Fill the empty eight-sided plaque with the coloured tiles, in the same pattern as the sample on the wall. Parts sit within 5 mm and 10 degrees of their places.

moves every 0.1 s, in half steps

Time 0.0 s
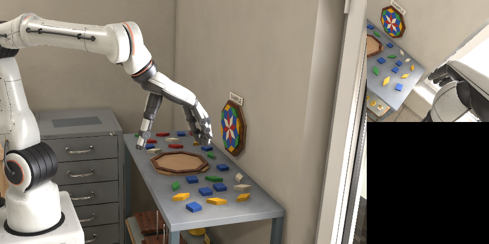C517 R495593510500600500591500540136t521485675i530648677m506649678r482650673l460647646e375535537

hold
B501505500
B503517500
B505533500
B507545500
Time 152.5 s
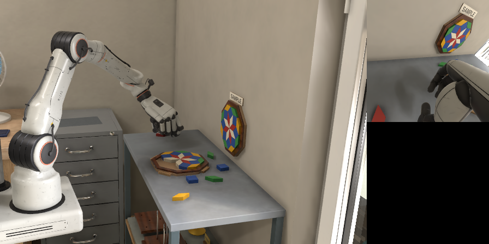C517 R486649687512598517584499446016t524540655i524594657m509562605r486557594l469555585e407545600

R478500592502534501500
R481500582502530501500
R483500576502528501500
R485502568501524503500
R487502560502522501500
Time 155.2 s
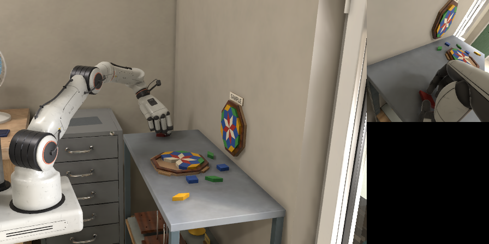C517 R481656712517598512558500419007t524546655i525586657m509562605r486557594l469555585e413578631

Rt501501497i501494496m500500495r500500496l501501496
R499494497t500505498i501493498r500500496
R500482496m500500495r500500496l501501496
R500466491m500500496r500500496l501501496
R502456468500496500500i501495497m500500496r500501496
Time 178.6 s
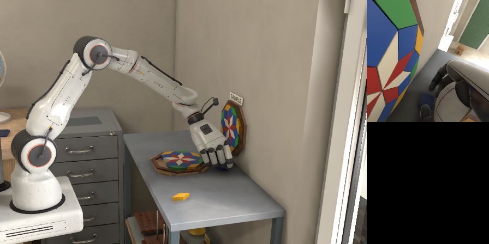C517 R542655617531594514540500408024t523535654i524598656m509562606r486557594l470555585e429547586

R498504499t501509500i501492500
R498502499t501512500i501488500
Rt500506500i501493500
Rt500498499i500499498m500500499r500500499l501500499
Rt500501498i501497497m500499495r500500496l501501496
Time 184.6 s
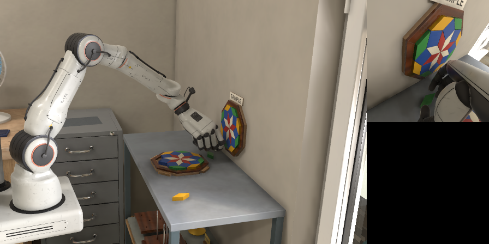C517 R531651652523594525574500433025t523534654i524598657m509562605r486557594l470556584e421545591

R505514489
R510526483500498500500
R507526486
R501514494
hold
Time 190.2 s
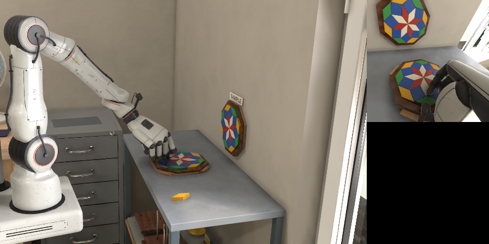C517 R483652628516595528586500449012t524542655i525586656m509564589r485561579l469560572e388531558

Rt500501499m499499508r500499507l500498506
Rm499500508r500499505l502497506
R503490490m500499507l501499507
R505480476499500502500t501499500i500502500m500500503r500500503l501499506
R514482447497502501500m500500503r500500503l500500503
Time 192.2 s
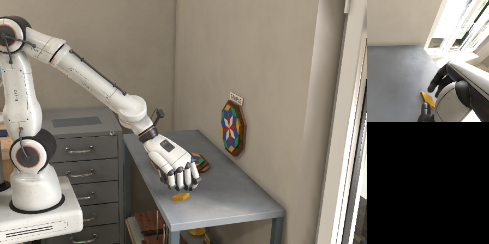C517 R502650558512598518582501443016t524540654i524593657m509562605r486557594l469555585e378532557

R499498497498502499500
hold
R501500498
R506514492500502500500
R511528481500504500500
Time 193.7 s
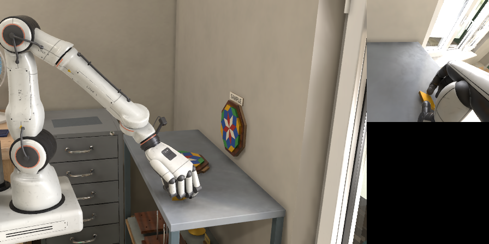C517 R503656555513598517581500441008t525544654i525584656m509562601r486557590l470556581e383531557

Rt500506498i501495498m500500496r500500496l501501496
Rm500500496r500501496
R499500502m500500496r500501496l500501497
Rm500500496r500501496l500501497
Rm500500496r499501496l500501497
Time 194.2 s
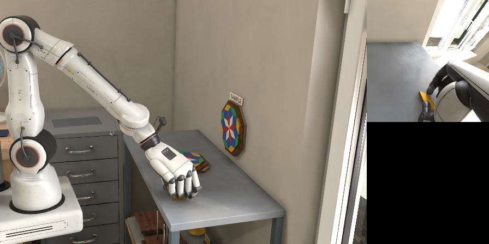C517 R503656555513598517581500441008t524544655i526584657m509562594r486558585l470558576e383531557

Rm500501496r499501497l500501497
R500492500
R499474502500498500500m500501498r500502498
R497462512500490500500
R492460525500478500500
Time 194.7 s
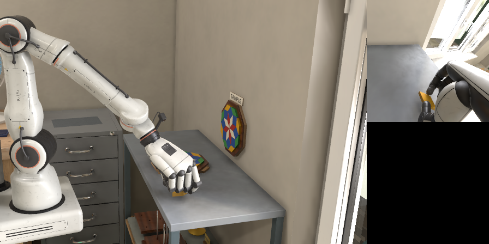C517 R503652555513598517581500442008t524544655i526584657m509564589r486559580l469559573e379532557

R490470535500470500500
R488482539500466500500
R487492540502466501500
R487498540502466501500
R490500540502466501500
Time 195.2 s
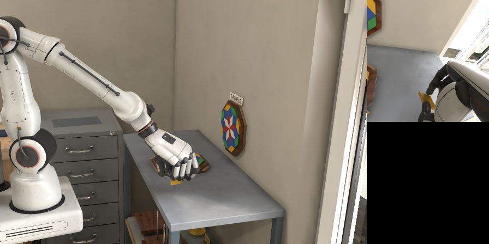C517 R500646566507598519595499470008t524544655i526584657m509564589r486560580l469559573e373533557

R490500540502466501500
R490500540502466501500
R487500540502466501500
R487500545503466499500
R486498547504462500500
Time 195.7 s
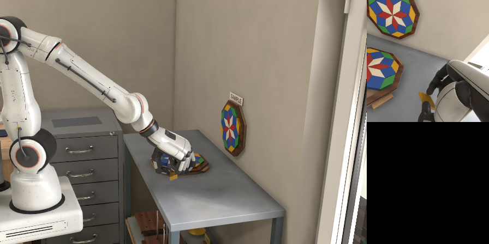C517 R496647577500598519600500502008t524544655i526584657m509564589r486560580l469559573e374532557

R486500547504460502500
R486498547502462501500
R486500547503462499500
R485500546504462500500
R485500544504462502500
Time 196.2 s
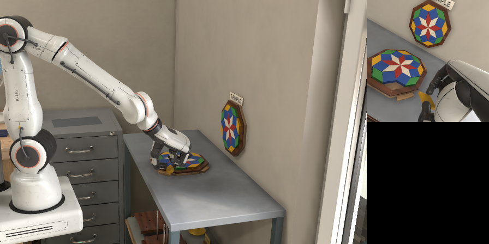C517 R493646590493598518593499537008t524544655i526584657m509564589r486560580l469559573e379532557

R486500547502460501500
R486500547502462501500
R485500546504462502500
R485502546503462504500
R485502544501462503500
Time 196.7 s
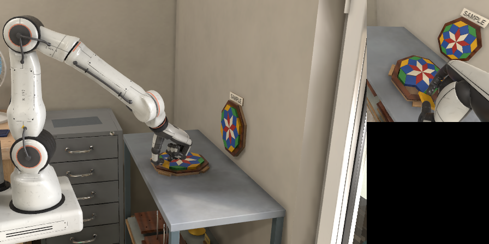C517 R489646601487598515576500565008t524544655i526584657m509564589r486560580l469559573e388531557

R486502547502462501500
R485506544502464501500
R487510536502468501500
R490512526502476501500
R493508514
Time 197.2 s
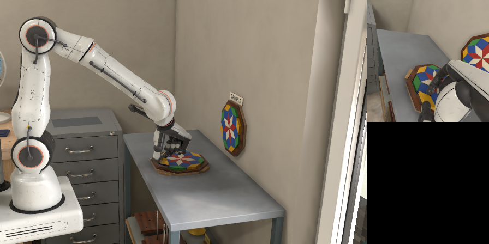C517 R485648613483598510550500587008t524544655i526584657m509564589r486560580l469559573e398532559

hold
R499500497502500501500
hold
hold
hold
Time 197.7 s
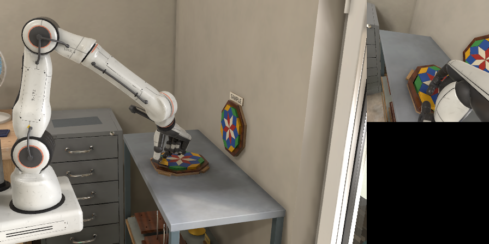C517 R485649613482598510549500587008t524544655i526584657m509564589r486560580l469559573e399532559

R496502503501502498500
R496506505499504497500
R498510504499502497500
R501508503
R504506502
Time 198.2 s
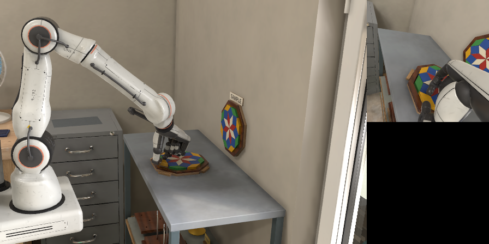C517 R485651614484598510550499587008t524544655i526584657m509564589r486560580l469559573e399532560

R505502503
R504504502
R502508501t501505498r499501499
Rt500502499i500498499r500501500
Rt500499500i500501500r500499500
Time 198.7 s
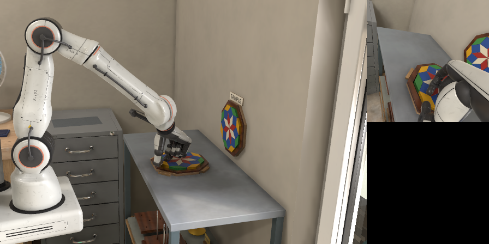C517 R486652615484598510550499587008t524544655i526584657m509564589r486560580l469559573e401532560

Rr500499500
Rt500498500i500502500
Rt500496500i499506500m500499506r500500504l500499502
Rt500499500m500499508r500499505l501497508
Rm500500508r500496506l500499506
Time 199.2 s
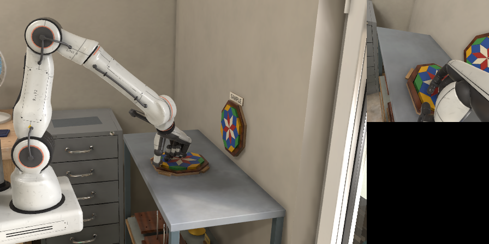C517 R486652615484598510550499587014t524541655i525590657m509563595r486559584l469557576e401532560

Rm500500508r500498508l500499503
R500492500m500499507l500500502
R500484500i500501500r500501505l501500502
R500468496500504500500t500499500i500502500m499500503l501500502
R500450487500508500500r500500502l500500502
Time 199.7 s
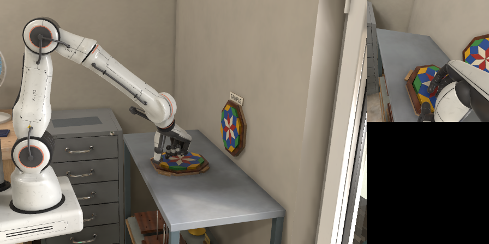C517 R486649614484598511551499586014t524542655i525592657m509562604r486557593l469557581e398532560

R504436469500510500500m500500501l500500502
R508432451500512500500
R511438436500512500500l501499501
R512444428499512502500l501499501
R513452422499510502500l501499501
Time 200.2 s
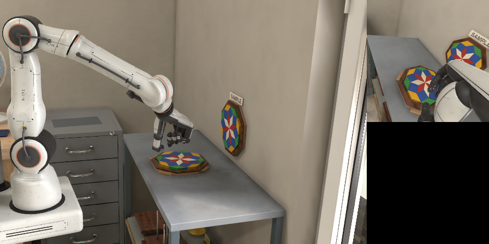C517 R488634603486598513559498581015t524541655i525593657m509562605r486557594l470556584e386531557

R514460420497508501500
R514462420497506501500
R514466425498506504500
R512474433498504504500
R509484449497502501500
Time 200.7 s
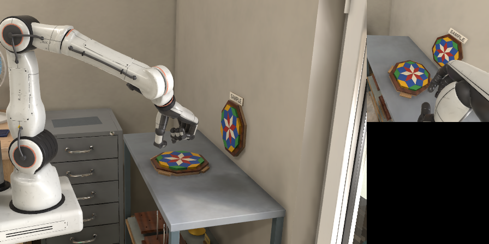C517 R492622581487598514565498576015t524541655i525593657m509562605r486557594l470555584e385531558

R506492470497502501500
R502496487
hold
hold
hold
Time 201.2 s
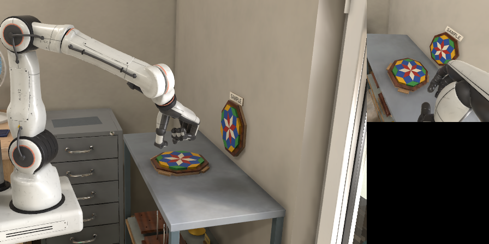C517 R493621577486598513566499575015t524541655i525593657m509562605r486557594l470555584e385531558

hold
hold
hold
hold
hold
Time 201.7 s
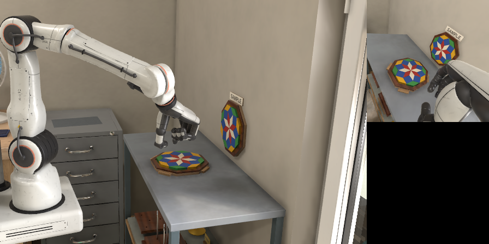C517 R493621577486598513566499575015t524541655i525593657m509562605r486557594l470555584e386531558

hold
hold
hold
hold
hold
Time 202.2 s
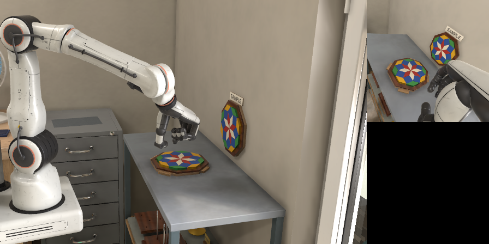C517 R493621577486598513566499575015t524541655i525593657m509562605r486557594l470555584e386531558

done
